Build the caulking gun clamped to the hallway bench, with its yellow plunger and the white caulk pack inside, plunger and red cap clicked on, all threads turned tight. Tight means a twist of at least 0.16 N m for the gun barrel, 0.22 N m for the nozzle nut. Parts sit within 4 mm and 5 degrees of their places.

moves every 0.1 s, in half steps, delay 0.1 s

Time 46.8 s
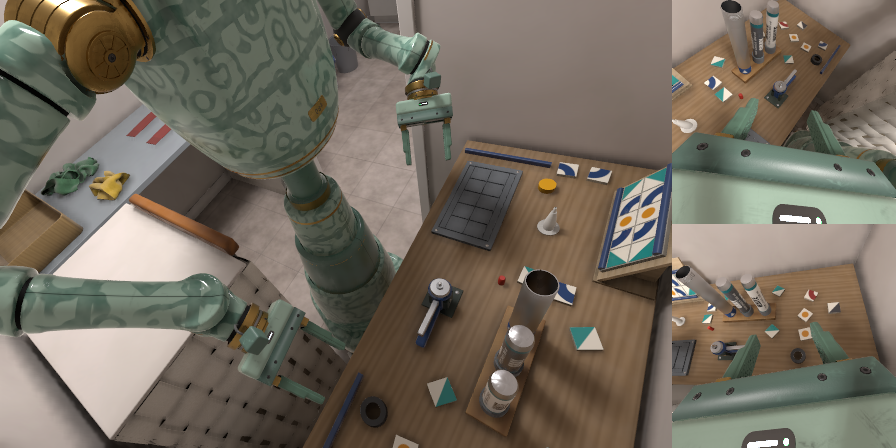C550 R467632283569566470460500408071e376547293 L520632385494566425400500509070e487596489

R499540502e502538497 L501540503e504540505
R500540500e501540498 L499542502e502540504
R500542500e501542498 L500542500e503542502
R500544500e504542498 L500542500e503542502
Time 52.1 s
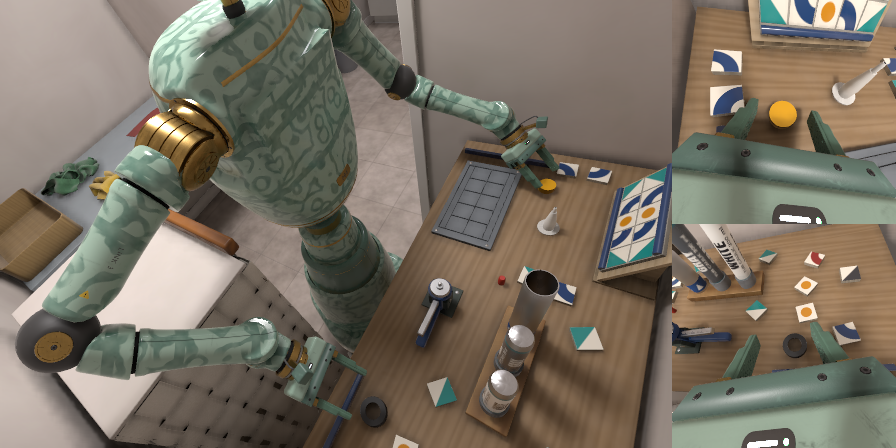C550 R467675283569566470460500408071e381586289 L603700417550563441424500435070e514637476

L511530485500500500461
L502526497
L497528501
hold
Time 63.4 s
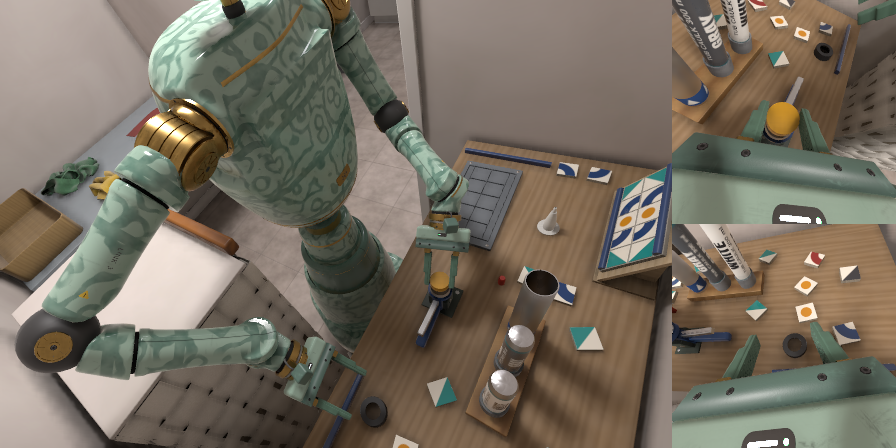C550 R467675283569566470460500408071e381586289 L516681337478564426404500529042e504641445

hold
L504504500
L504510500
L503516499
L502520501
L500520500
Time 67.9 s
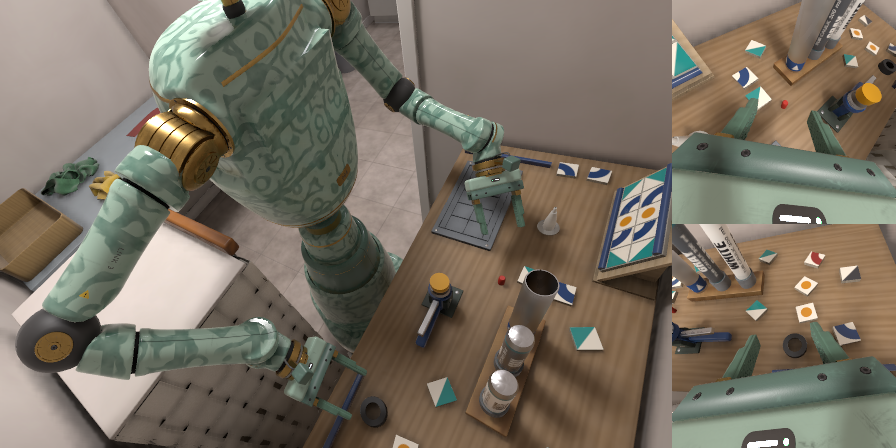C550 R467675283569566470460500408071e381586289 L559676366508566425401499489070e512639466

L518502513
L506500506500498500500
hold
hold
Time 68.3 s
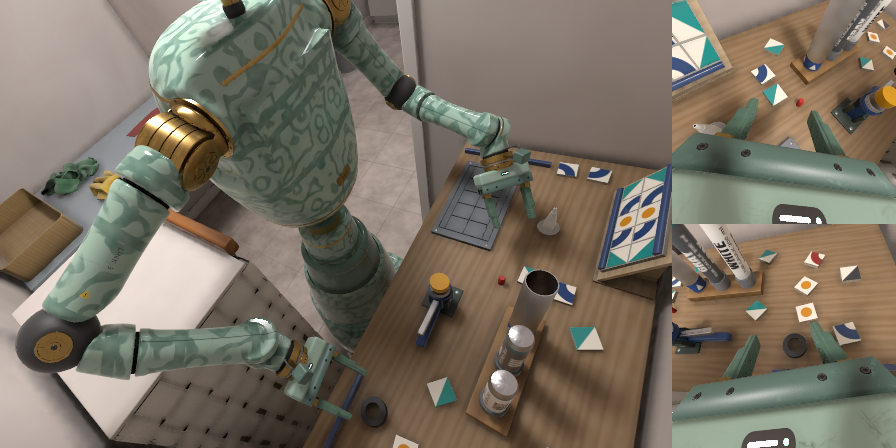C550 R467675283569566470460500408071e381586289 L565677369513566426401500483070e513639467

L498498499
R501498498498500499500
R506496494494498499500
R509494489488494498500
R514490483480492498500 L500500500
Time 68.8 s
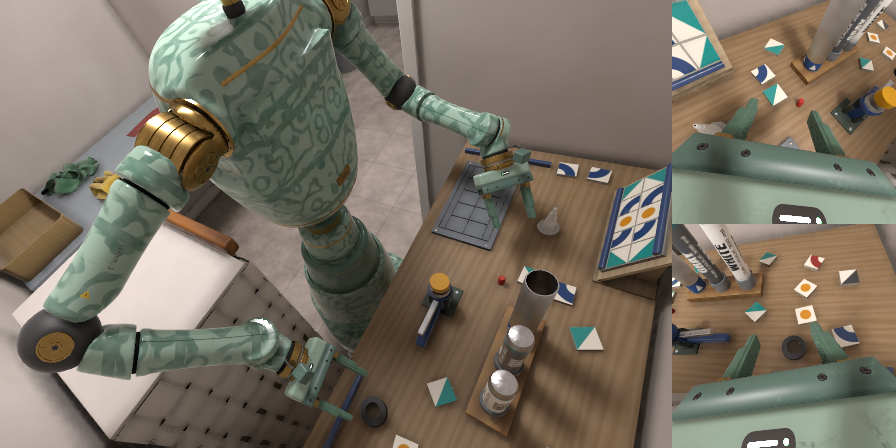C550 R468675282570565469461498408071e381587289 L564677369513566426401500483070e513639467

R521484475472488496500
R528480472466486495500e503516502
R534476469459486495500e508522502
R539468467451484493500e506528506
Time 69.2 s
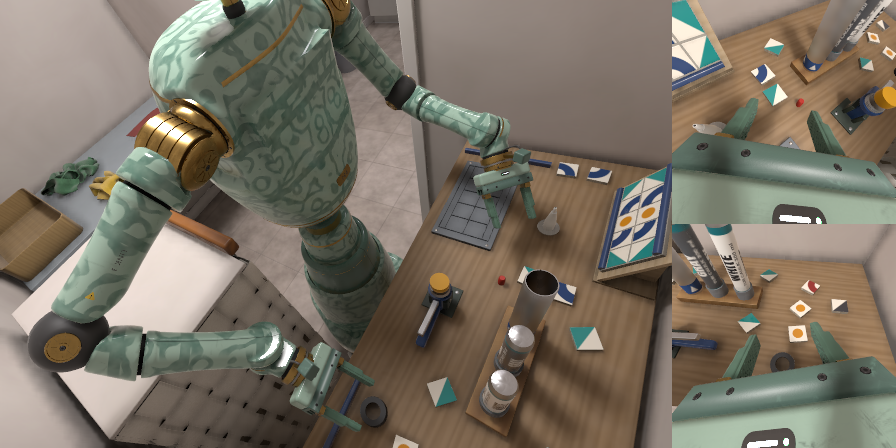C550 R473671277574555462469478407071e381590290 L564677369513566426401500483070e513639467

R544462467444482493500e508532507
R550454469439482493500e513534505
R560444472433480492500e520538505
R565438479427482491500e525540505
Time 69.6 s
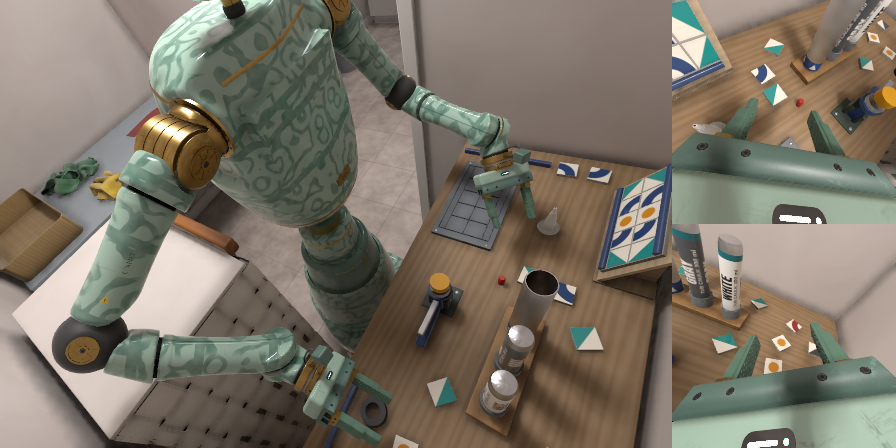C550 R483663270582533454479443421071e383596291 L564677369513566426401500483070e513639467

R570430490420482491500e532542504
R577420502414482490500e540542502
R581414516410484488500e548540500
R583406531406486483500e556540499
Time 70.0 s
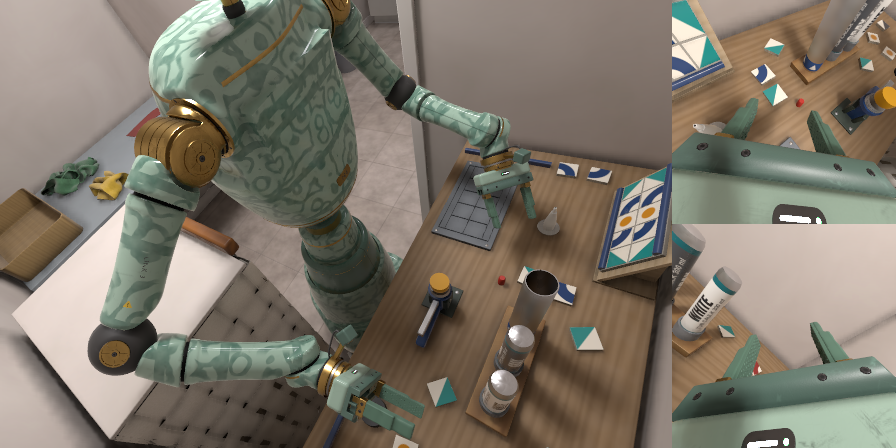C550 R498647268589499455481409464071e389605292 L565677369513566426401500483070e513639467

R587398550401488480500e564536500
R584394566398490477500e573530498
R582390586394492472500e581522495
R576396605393494466500e586516494
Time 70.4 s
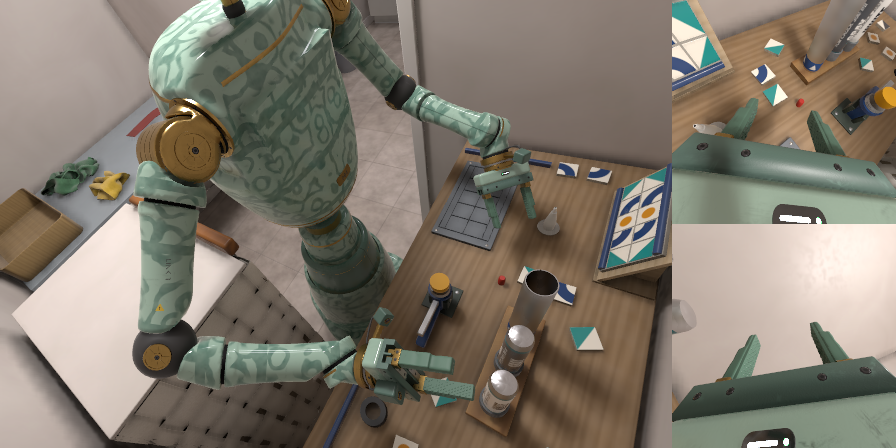C550 R516626279588459478467411532071e403612292 L565677369513566426401500483070e513639467

R569400622389494460500e593506495
R558408637391494454500e597496495
R547420644392494447500e600484495
R535436649393492441500e603472497
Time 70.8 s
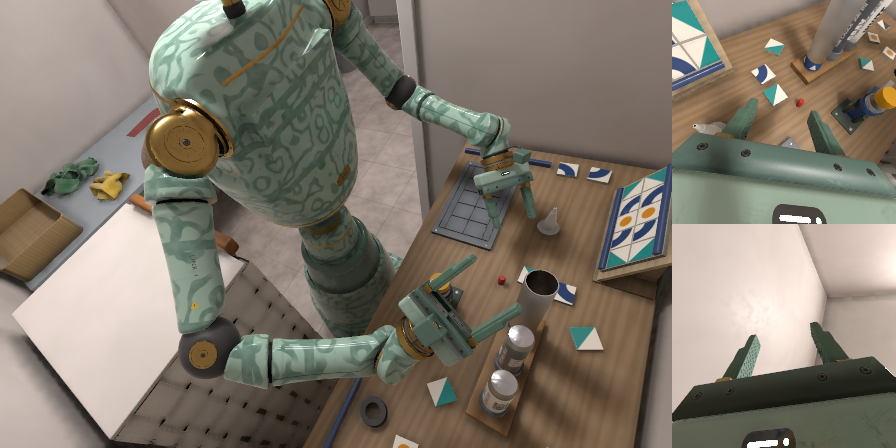C550 R530605306570434526446474580071e422614291 L565677369513566426401500483070e513639467

R525456646396490436500e602460498
R516476638398488433500e600450502
R509494625399484431500e595440503
R507510605401478427500e590428508
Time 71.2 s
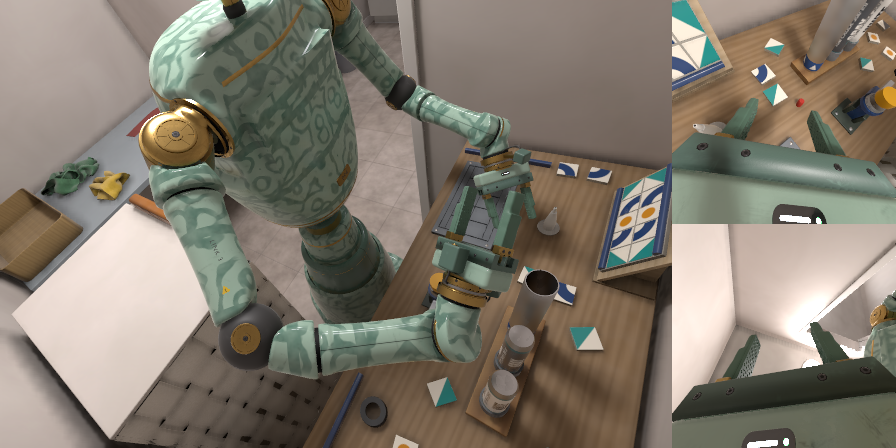C550 R535597335536448577450559563071e443607290 L565677369513566426401500483070e513639467

R505526581404474429500e586424510
R506534554408470431500e574418515
R508536526412468436500e564414518
R513532501415466440500
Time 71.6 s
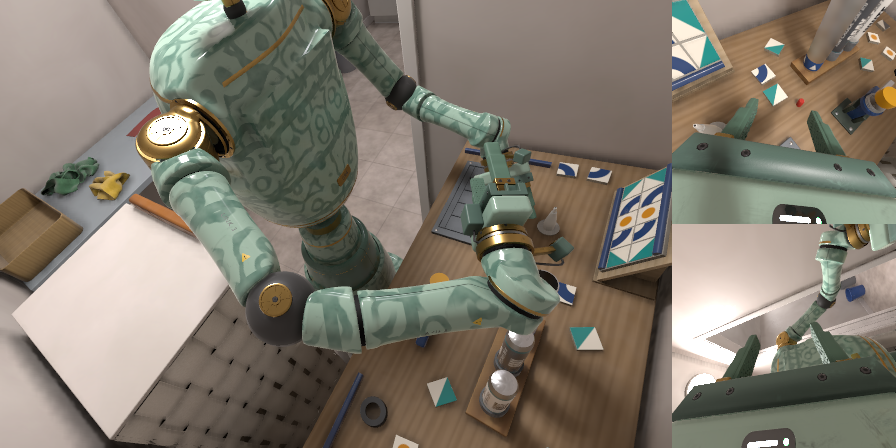C550 R537603350504501600488599499071e462591293 L565677369513566426401500483070e513639467

R518526476418464446500
R523516456419464452500
R525504440424466459500
R525488429426468465500
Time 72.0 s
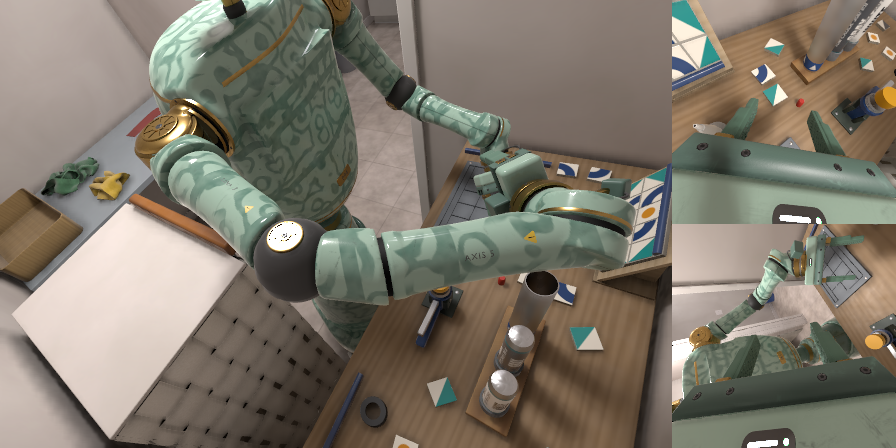C550 R541608344491558581532579447071e473573298 L565677369513566426401500483070e513639467

R526474423431472472500e523426532
R524462422437474478500e518434533
R522456425442478481500e509438528
R517450429447480484500e504442525
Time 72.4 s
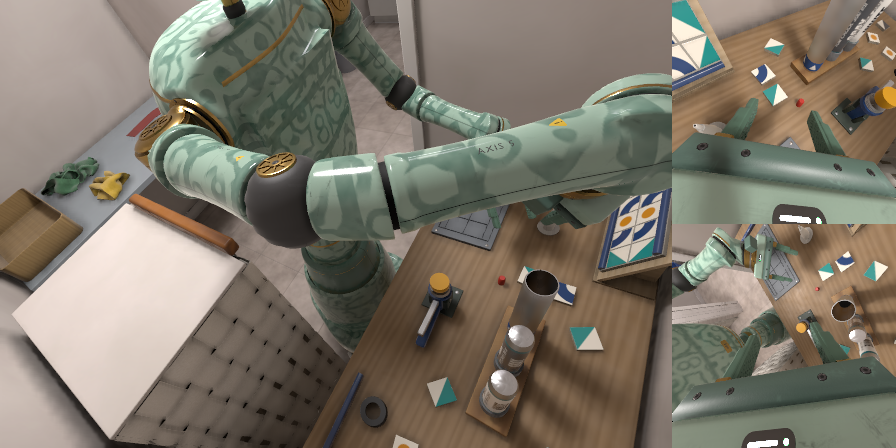C550 R547602328493590542558538428071e478557304 L565677369513566426401500483070e513639467

R511448440453484489500e504452525
R509448448460488493500e506460526
R508454458469492494500
R505462466475494495500
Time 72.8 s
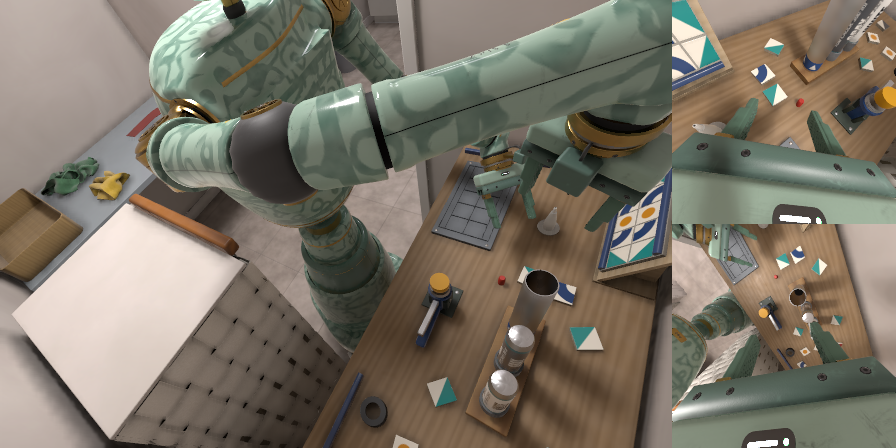C550 R549591315498599511567510427071e479546310 L565677369513566426401500483070e513639467

R502472476481496496500
R501484487489498499500
hold
R500498500
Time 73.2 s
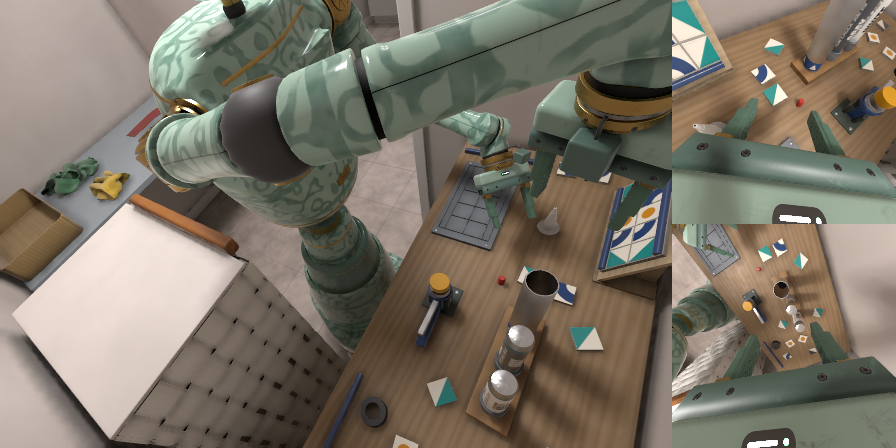C550 R550586311500600500569500428071e478541312 L565677369513566426401500483070e513639467

hold
hold
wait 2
R499512502500496500500
R501526503500492500500
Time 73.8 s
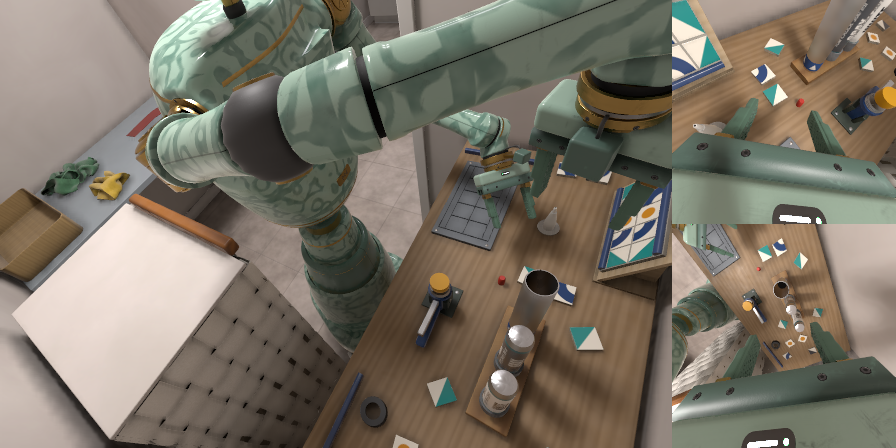C550 R550586311500600500570500428071e479541313 L565677369513566426401500483070e513639467

R504548505500488500500
R506568506500482500503
R507588508500476500500
R508596509498472499500
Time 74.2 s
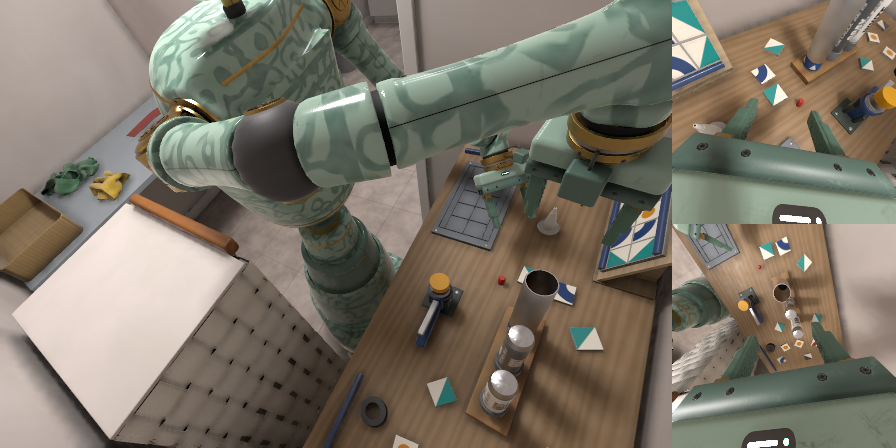C550 R551598312500600500577500436074e479546310 L565677369513566426401500483070e513639467

R508602509498472499500
R508598509500472500500
R508600509500472500500
R508598509500474500503
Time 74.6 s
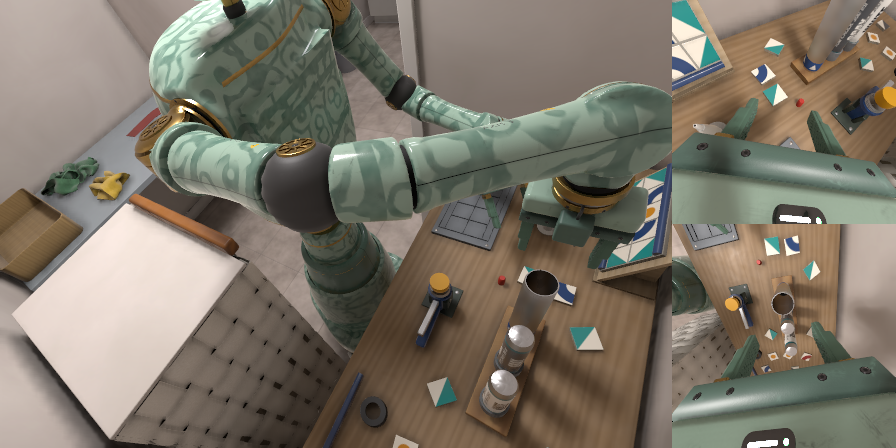C550 R553619314500600500589500454074e481557309 L565677369513566426401500483070e513639467

R507592511500474500500
R507580508500478500500
R504556505501484498500
R502534504501490498500
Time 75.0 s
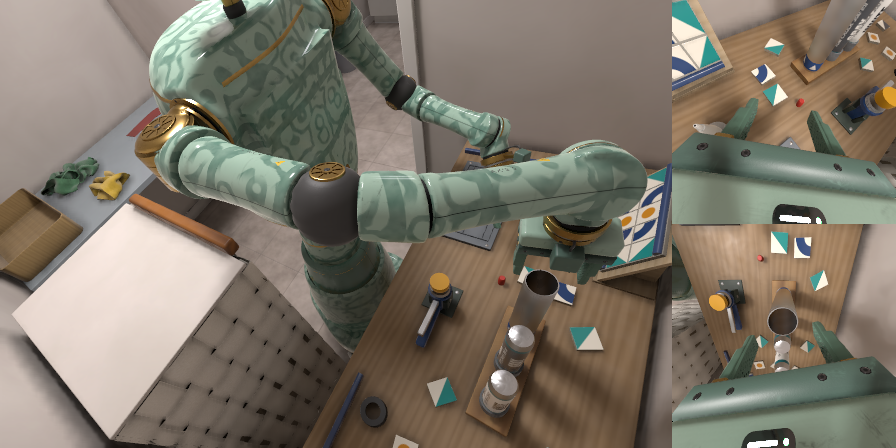C550 R555638315499600500595501470077e484568311 L565677369513566426401500483070e513639467

R501514503
R499504502
hold
hold
hold
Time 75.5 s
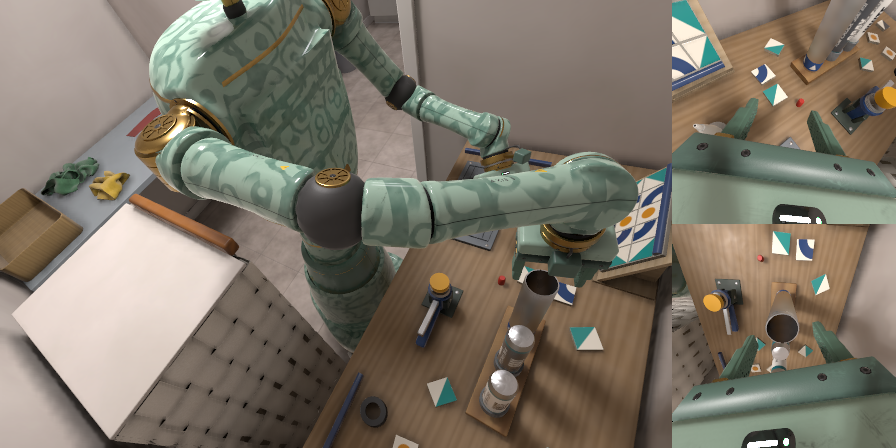C550 R555641316500600500596500472077e485571312 L565677369513566426401500483070e513639467

hold
hold
R499496502
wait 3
R497512501
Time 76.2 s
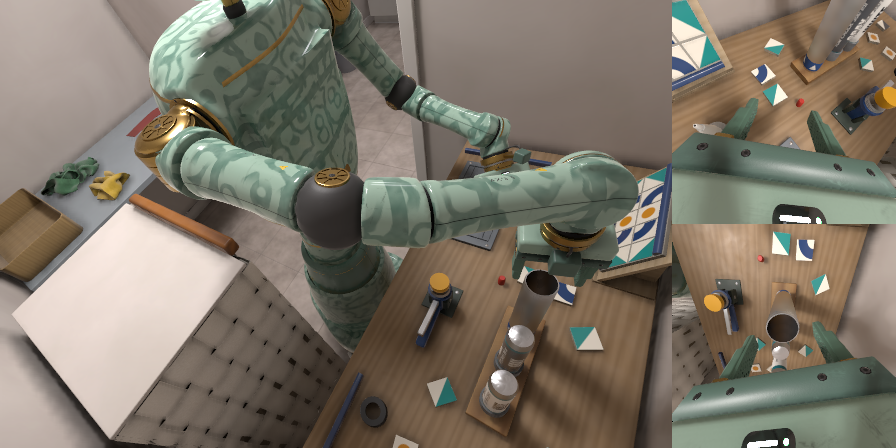C550 R555641316500600500596500472077e484571312 L565677369513566426401500483070e513639467

R497528501
R496546500
R496556502
R497552501
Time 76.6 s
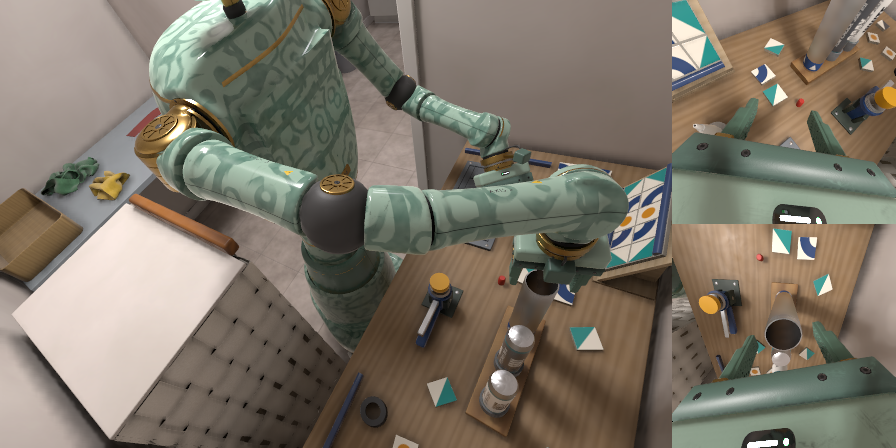C550 R555648316500600500596500472077e485574312 L565677369513566426401500483070e513639467

R500536500498500499463
R499520502
R499508502
hold
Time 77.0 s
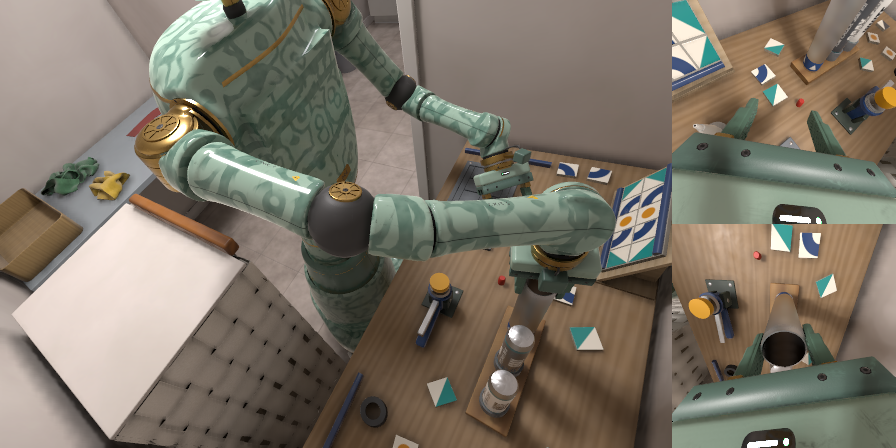C550 R555654316500600500596500472051e485579314 L565677369513566426401500483070e513639467

hold
R500494500500496500500
R500480500500494500500
R498454499500490500500
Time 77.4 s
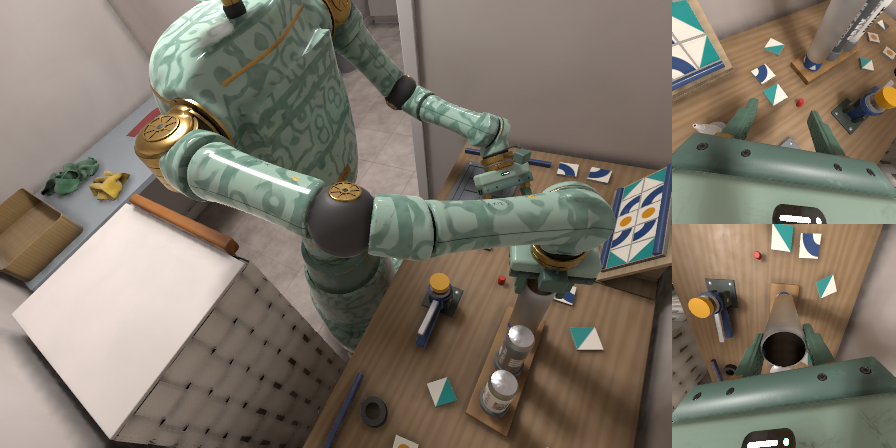C550 R555654316500600500597500474052e485579314 L565677369512566426401500483070e513639467

R496434502500484500500
R481428510500478500500e478456467
R461432517500472500500
R435446525502468501500
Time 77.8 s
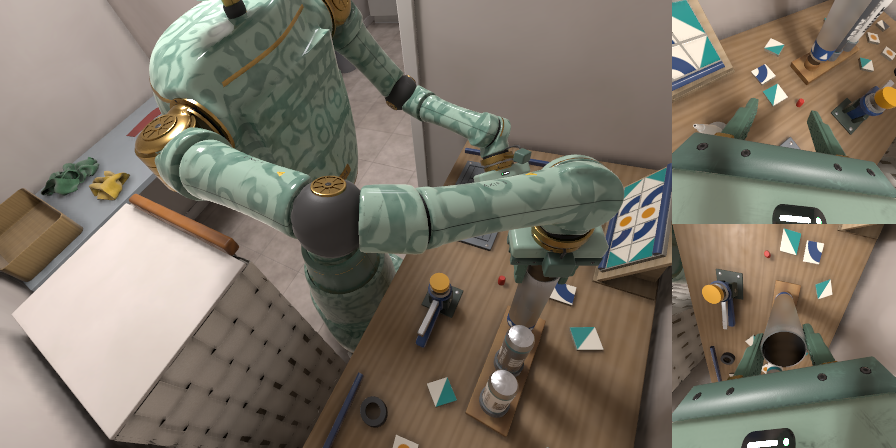C550 R552641317500600499599500487052e483572310 L565677369512566426401500483070e513639467

R418458534502466501500
R409466538502464501500
R411466539502464501500
R418468531501468503500
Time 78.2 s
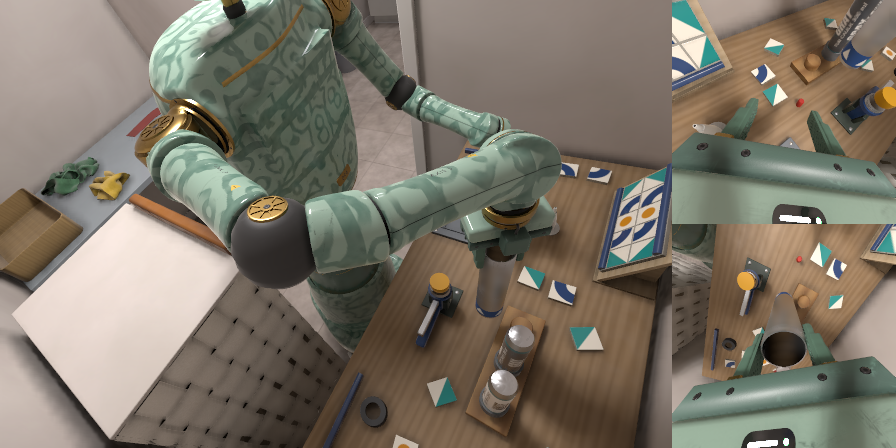C550 R535633324501600500599499512052e472563297 L565677369512566426401500483070e513639467

R423470523499472502500
R442480513500478500500
R464488507502486501500
R483494502
